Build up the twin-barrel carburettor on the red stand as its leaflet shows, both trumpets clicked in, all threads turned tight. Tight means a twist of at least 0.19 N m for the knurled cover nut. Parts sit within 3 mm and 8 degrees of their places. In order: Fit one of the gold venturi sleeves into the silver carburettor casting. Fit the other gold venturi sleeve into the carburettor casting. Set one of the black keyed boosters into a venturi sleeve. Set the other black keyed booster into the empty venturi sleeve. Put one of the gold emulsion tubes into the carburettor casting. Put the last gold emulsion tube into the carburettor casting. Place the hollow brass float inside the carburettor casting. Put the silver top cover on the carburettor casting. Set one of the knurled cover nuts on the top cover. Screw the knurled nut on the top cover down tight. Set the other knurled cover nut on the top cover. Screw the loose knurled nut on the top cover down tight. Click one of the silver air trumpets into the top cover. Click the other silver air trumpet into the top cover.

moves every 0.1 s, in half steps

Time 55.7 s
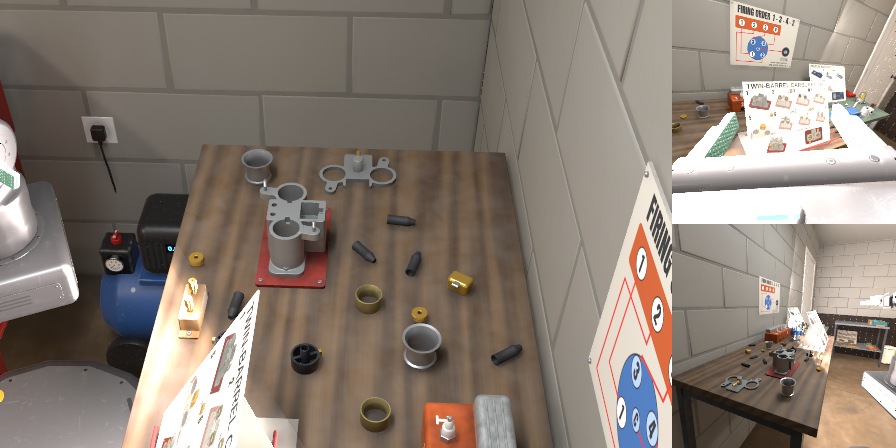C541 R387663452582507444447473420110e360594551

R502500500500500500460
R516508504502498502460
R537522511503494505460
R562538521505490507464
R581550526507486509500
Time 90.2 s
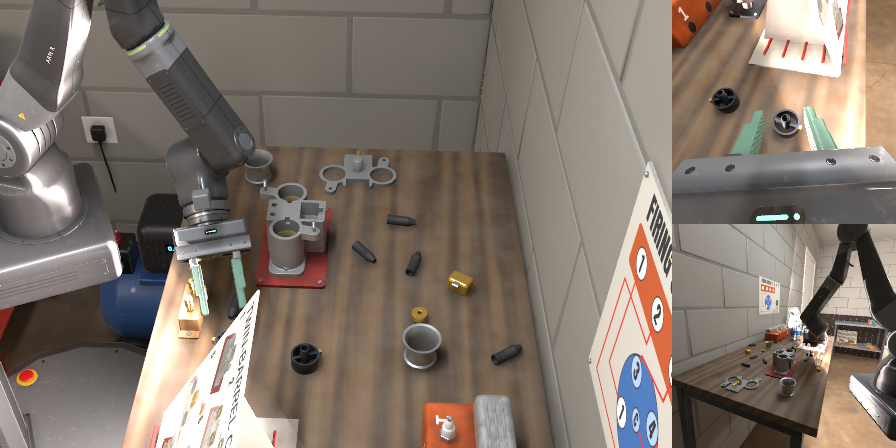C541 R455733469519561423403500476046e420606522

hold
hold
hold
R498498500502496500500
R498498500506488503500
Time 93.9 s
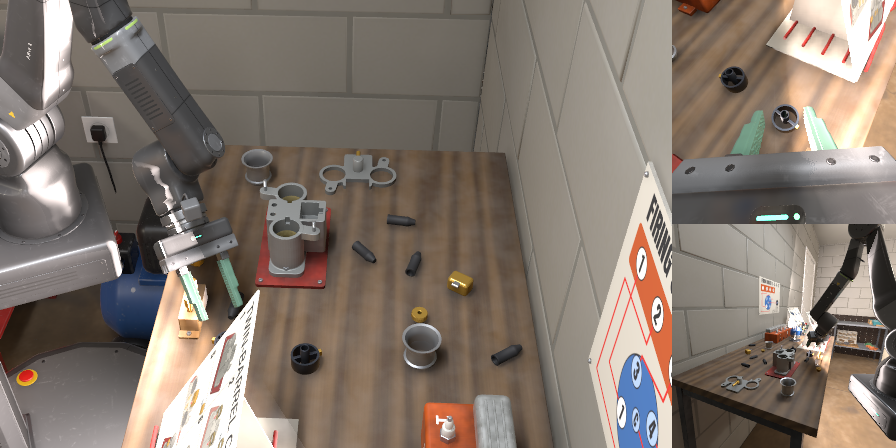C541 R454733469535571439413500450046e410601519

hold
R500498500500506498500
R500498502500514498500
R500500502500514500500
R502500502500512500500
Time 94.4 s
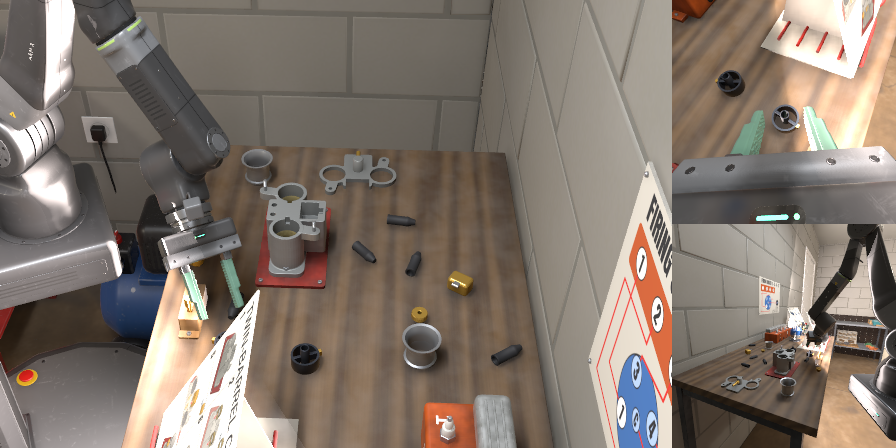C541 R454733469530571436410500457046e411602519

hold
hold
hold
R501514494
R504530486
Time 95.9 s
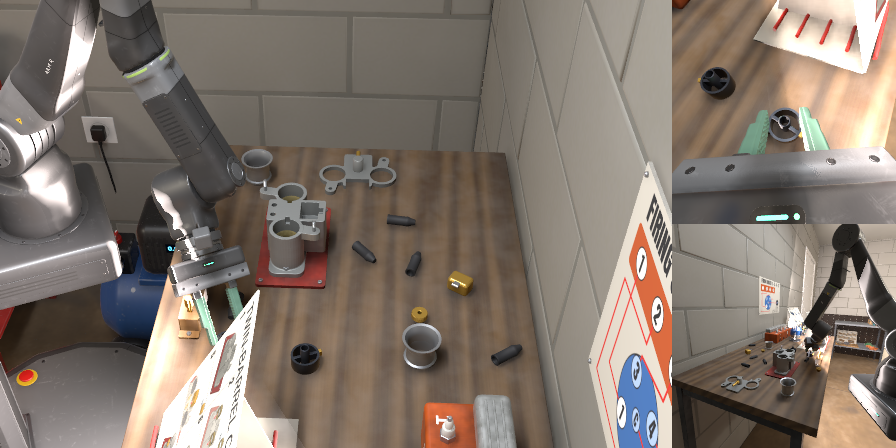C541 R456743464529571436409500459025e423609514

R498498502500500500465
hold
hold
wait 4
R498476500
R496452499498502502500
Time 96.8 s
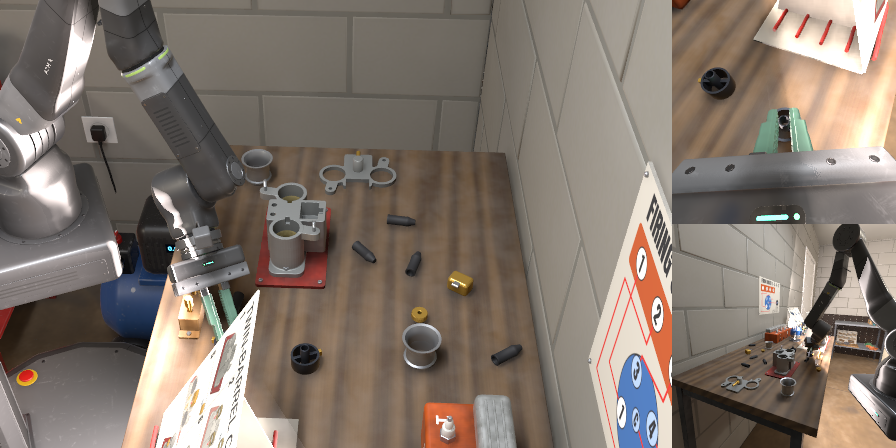C541 R457742464529571436409500459013e421608514

R494430499
R498420502500500500500
R520414513500486498500
R545418526499470496500
R567436544497454494500
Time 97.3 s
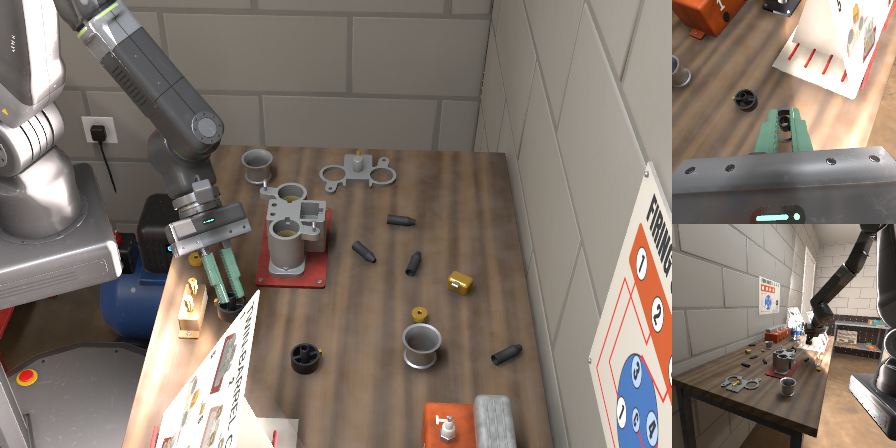C541 R461721467535570438413500451013e399597522

R577456559495442493500
R577474571495438493500
R569484580497438495500
R558490589496438497500
R549492594496438497500
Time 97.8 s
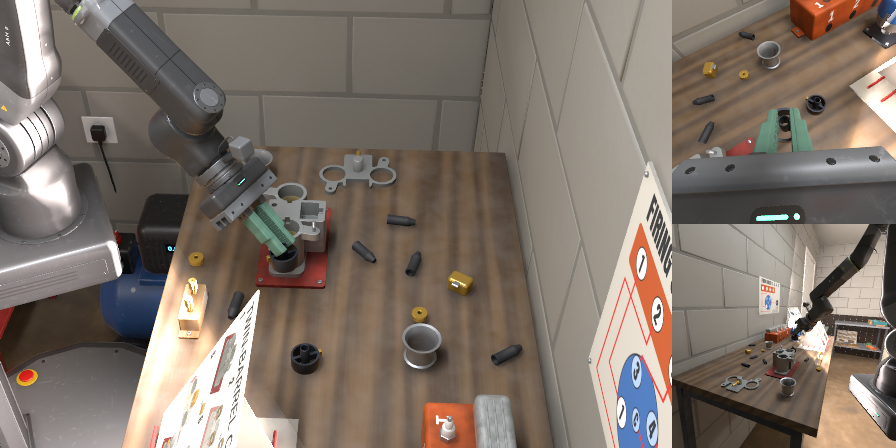C541 R480714485566565464451500413013e395595526

R537494596498438500500
R527496597500442502500
R516498589500448502500
R507500580500454502500
R500500573500456502500
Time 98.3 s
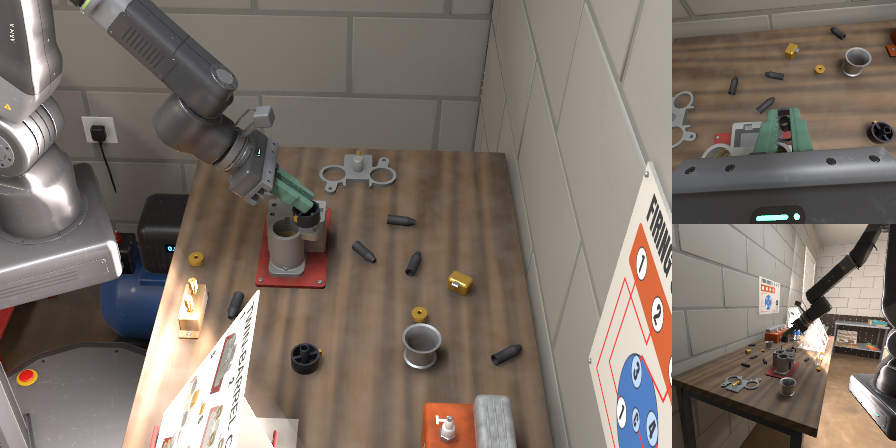C541 R487713509575566499500499400013e395595529

R494500574499454504500
R485500581499452506500
R476504585499448506500
R470512583499448506500
R468520572499452506500
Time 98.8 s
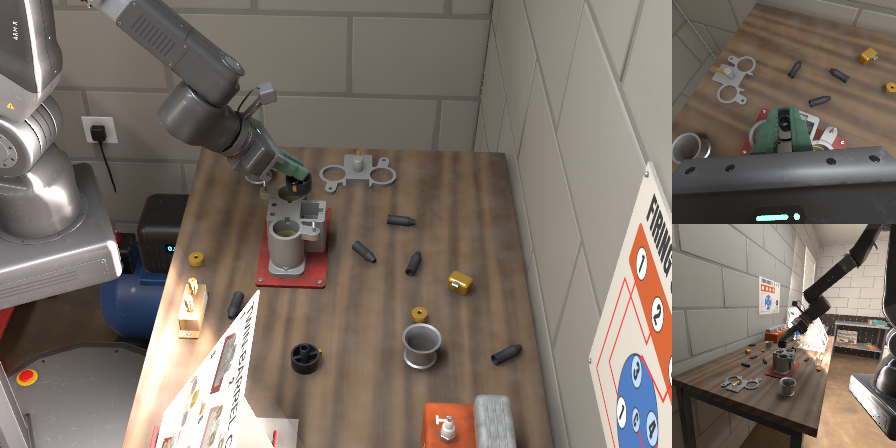C541 R482714531565569531544499410013e396595531

R475530545499468504500
R487536518500486502500
R495526503
hold
hold
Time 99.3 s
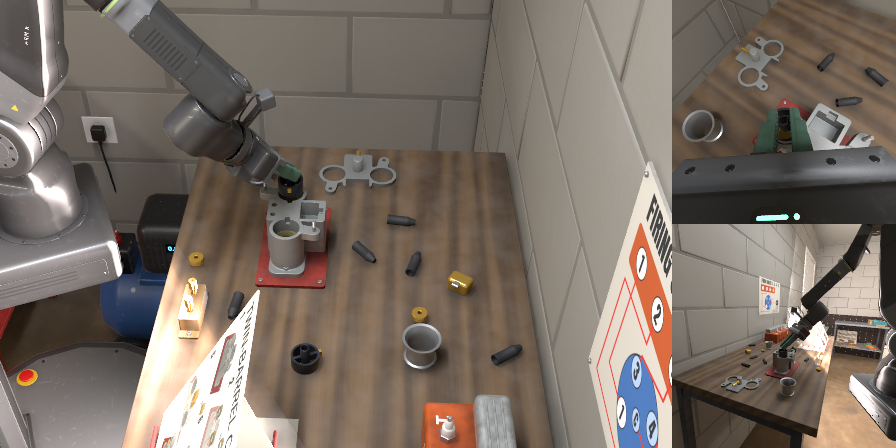C541 R479721537558571540557500418013e402597530

hold
hold
R500504500
R498508500
R498510500
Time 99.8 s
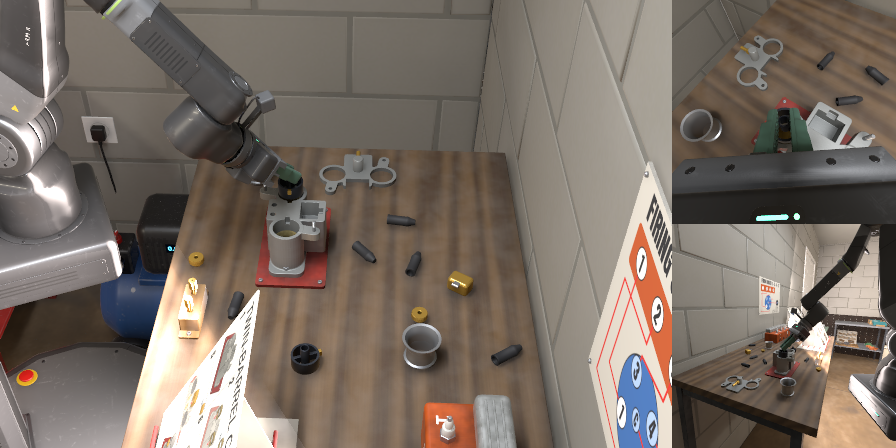C541 R479722536558571540557500418013e403597529

R498510502
R498510502
R498510502
R498510500
R500510500
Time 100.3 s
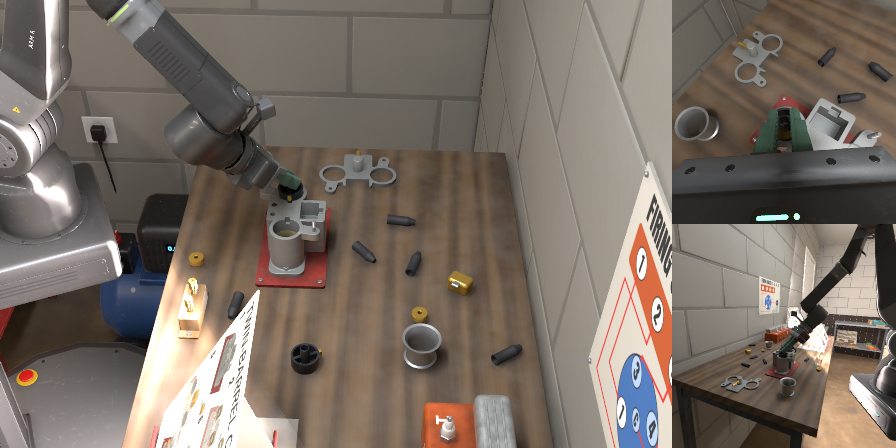C541 R479725536558571540557500418013e406598528

R500510502
R498510502
R498510500
R498510500
hold
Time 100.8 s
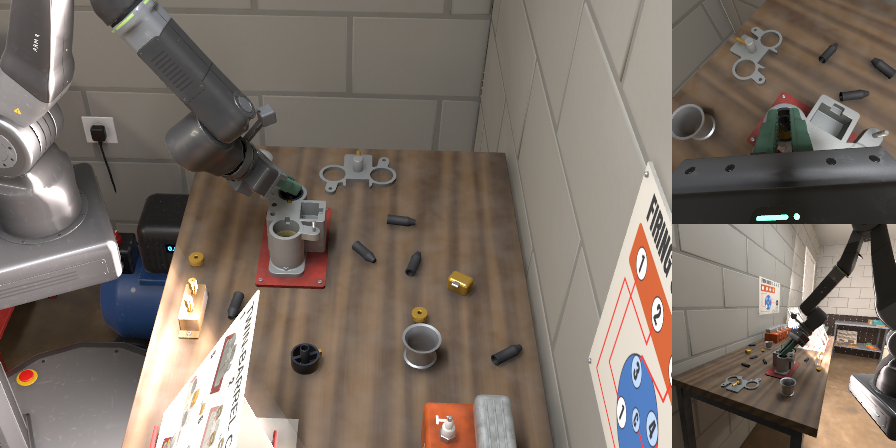C541 R479728536558571540557500418013e409600527

hold
hold
R498500502500502500510
R498500502500502500509
hold
hold
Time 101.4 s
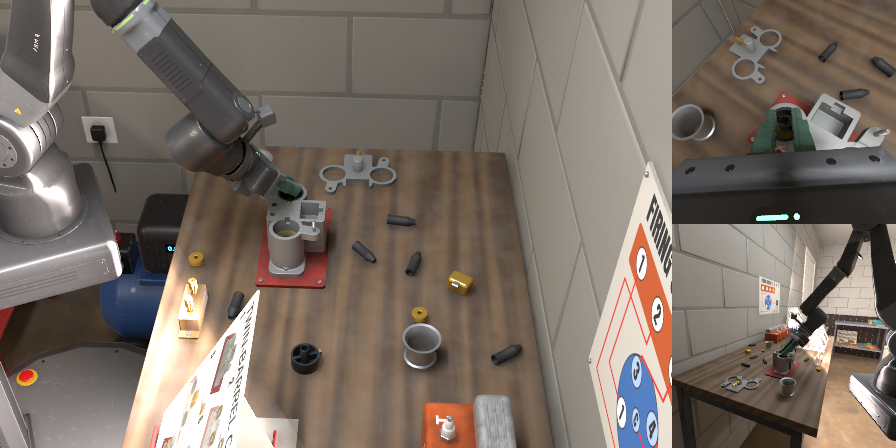C541 R479728536558571540556500417023e410600527

hold
hold
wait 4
R499482492500502500524
R501466478500506500500
R502472446501516496500
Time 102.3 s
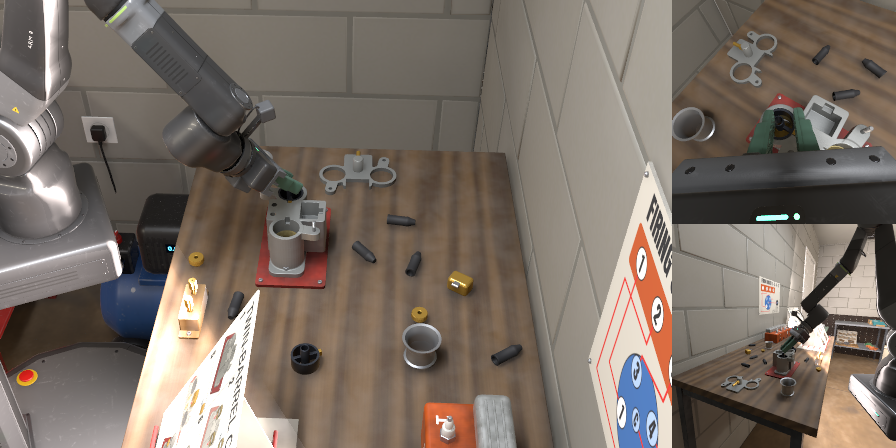C541 R479725534559571539555500416022e406598527

R504490412501524494500
R505498396503530494500
R505498394501530494500
R505498394501530494500
R505498396501532494500
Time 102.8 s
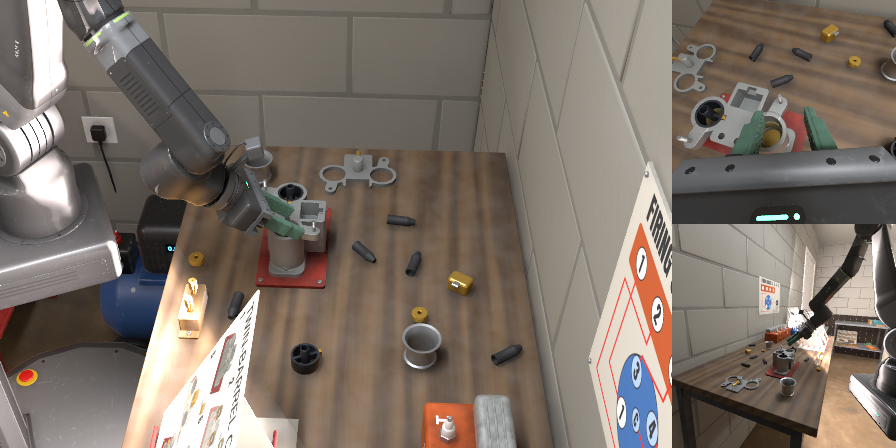C541 R481723505572566521529499404046e404599517

R505500396501532494500
R503498395499530494500
R503498393501530494500
R503498395501532494500
R503500395501532494500
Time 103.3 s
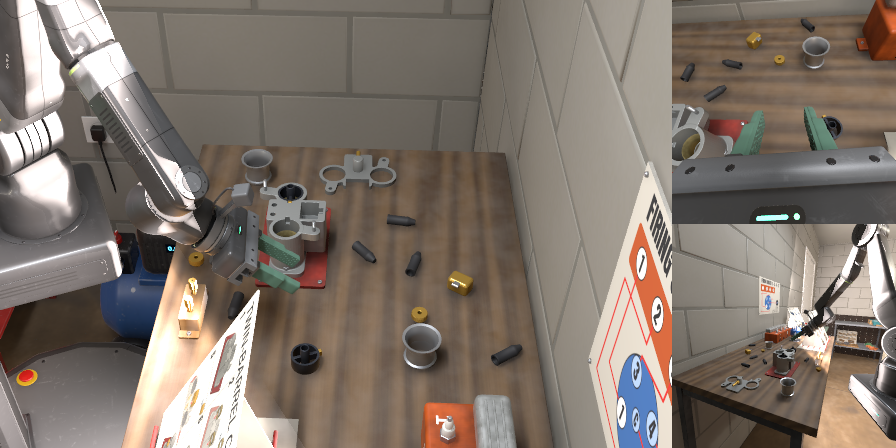C541 R482723476578562500500500400046e404602506

R502504401499530496500
R501520423499522496500
R501538452501514496500
R499542476500508498500
R499536494
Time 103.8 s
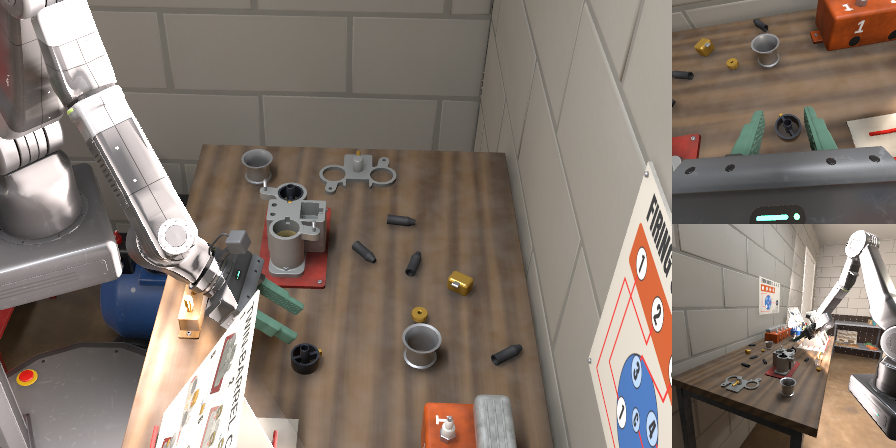C541 R482731460579560488485500401046e408609495

R497520504
R499506504
hold
hold
R506514499500494500500
R513530496500490500500
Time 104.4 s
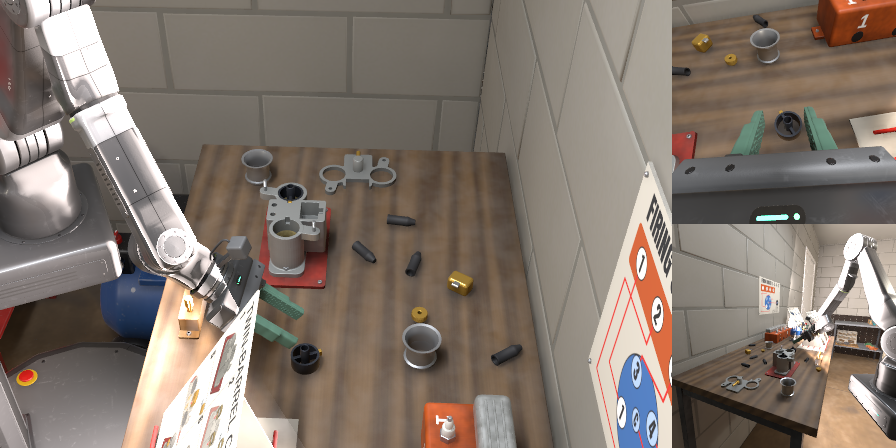C541 R482733460579560488485500401046e410611492

R515536494500490500500
R514532498500494500500
R510528499
R508522501
R504512501
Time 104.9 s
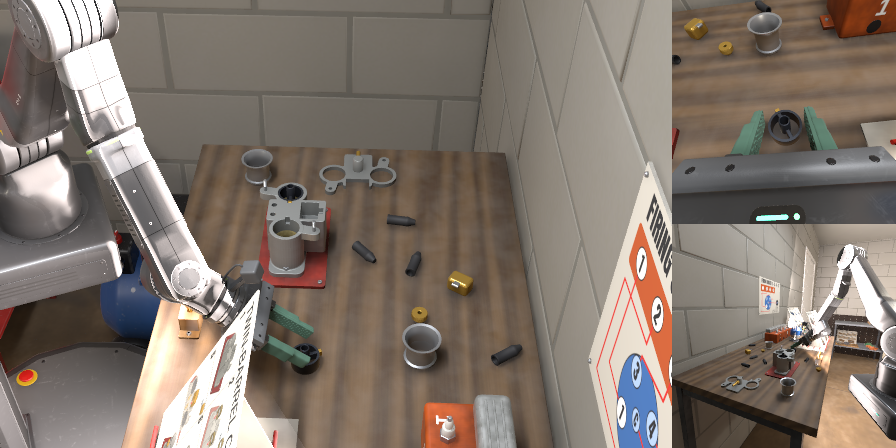C541 R486743459579560493491500400046e416618485

hold
R500498502
R500498502500500500460
R500498502500500500460
R498498502500500500460
hold
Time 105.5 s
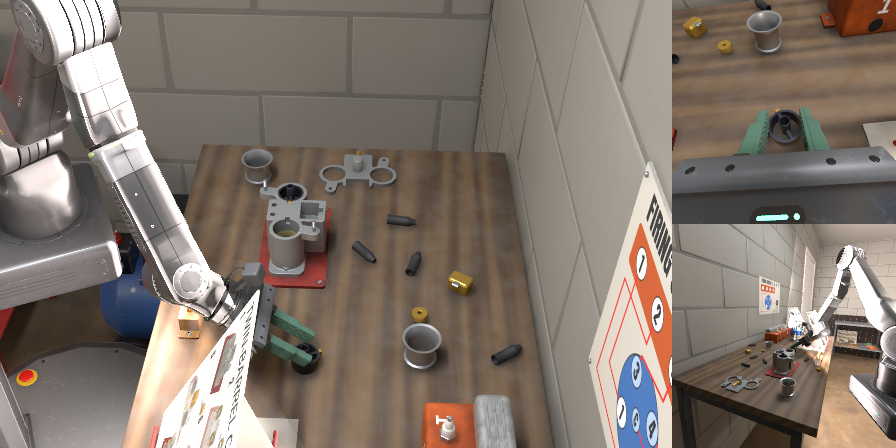C541 R487743459579560493491500400025e416619485

R498500502500500500465
R500500502
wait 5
R500474502
R500446502
R499418510498494500500
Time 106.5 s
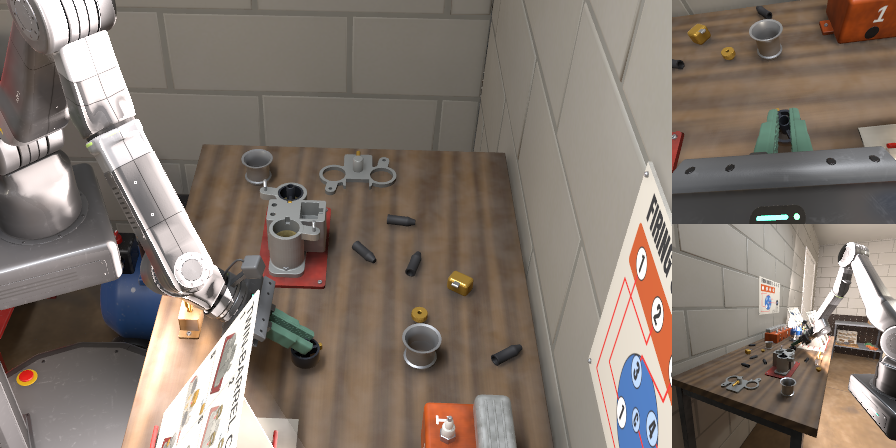C541 R487738459579560493491500400012e414615489

R497406524498486500500
R493414548500472500500
R492432574500458500500
R490460587500448500500
R487482593500444500500
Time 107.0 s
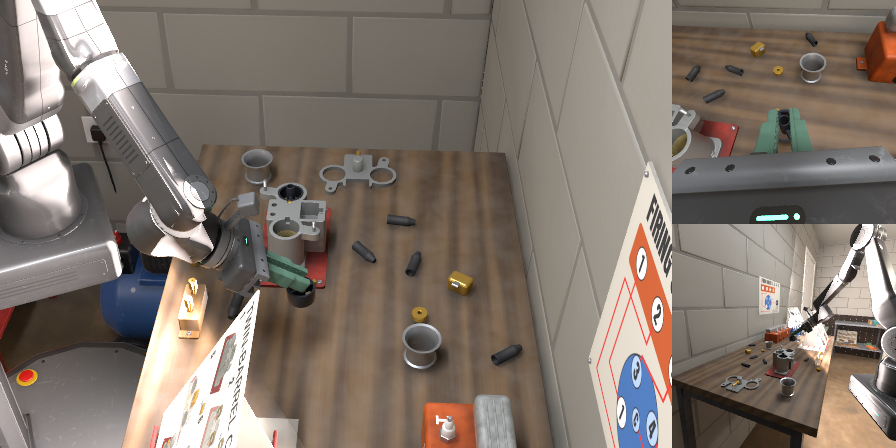C541 R485718474578560516521499402012e405604503

R485494595502442500500
R483500595502442500500
R483502593500442500500
R484502587500446500500
R485500579502452498500
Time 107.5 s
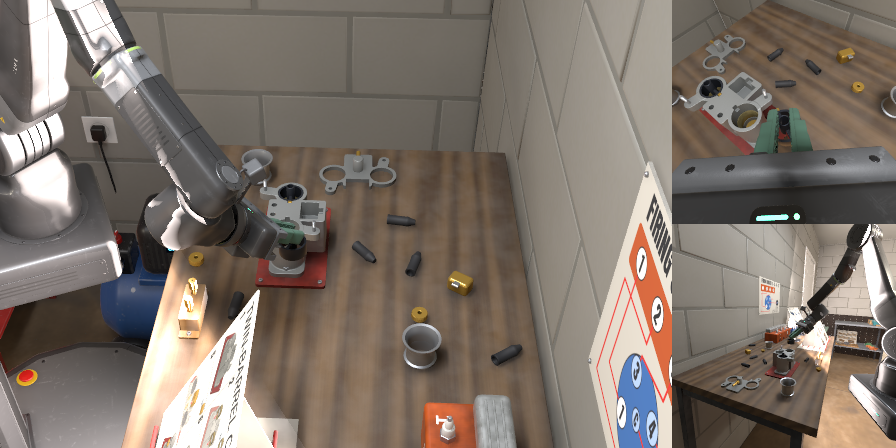C541 R481718498559561553567500426012e409605506

R486500569502456498500
R485500563500460500500
R486502557500464500500
R490508543500474500500
R492512525500484500500
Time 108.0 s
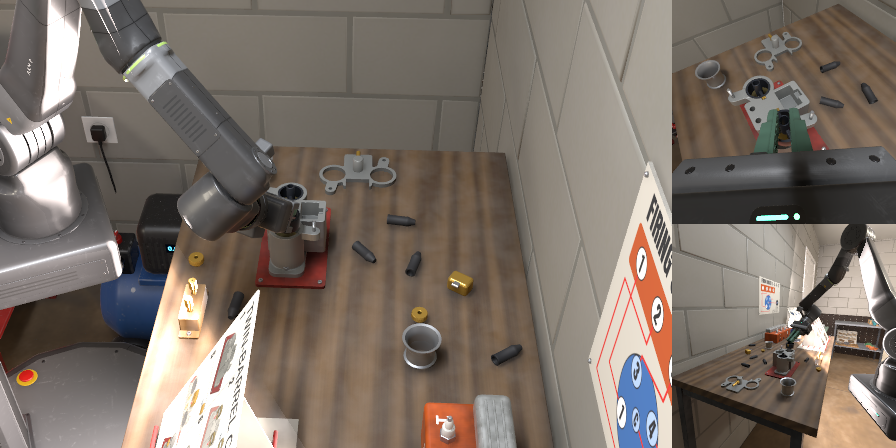C541 R478719513537561570588500453012e415607508

R496508512
R497502504500498500500
hold
hold
R498502500
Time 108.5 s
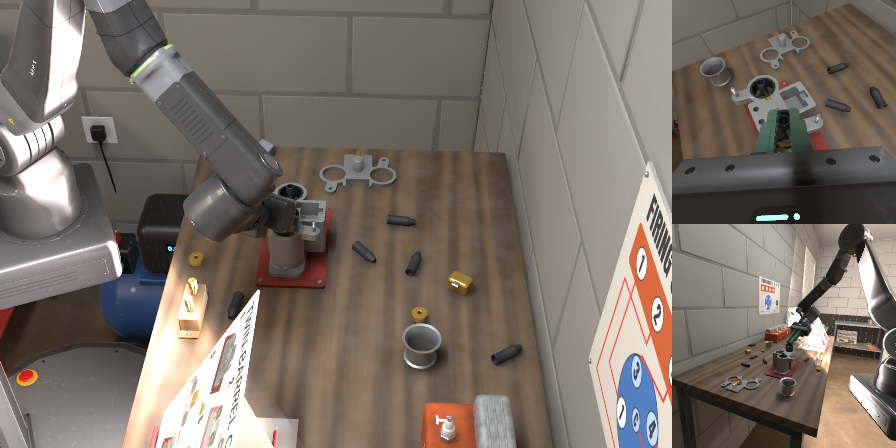C541 R477720515535560572590500456012e416607508

R496506499500498498500
R496510499
R498510500500498500500
R498510502
R498510502
